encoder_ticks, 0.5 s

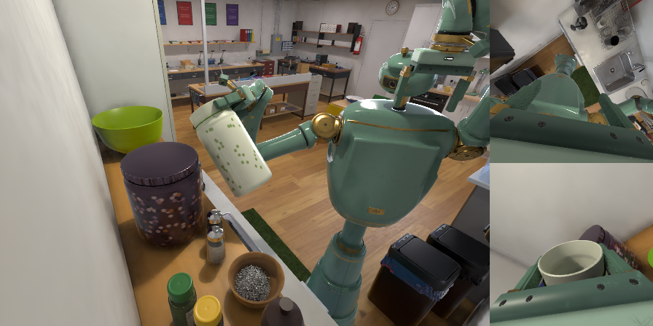R joints 39 58 24 119 63 -100 91, 419 -561 247, 91 -42 -2, -33 -67 -67, 95. L joints 151 -6 -98 54 -90 148 -171, 281 -52 278, 0 0 -100, 0 -100 0, 110. Torso joints 723. Camera 944 -354 449, -84 -18 -52, -22 97 2
2491,2707,2326,3406,2767,913,3081,95,3768,1983,933,2664,1024,3727,99,110,723

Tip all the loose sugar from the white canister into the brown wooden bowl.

2437,2788,2471,3281,2771,951,2775,85,3768,1982,933,2664,1023,3727,98,110,723
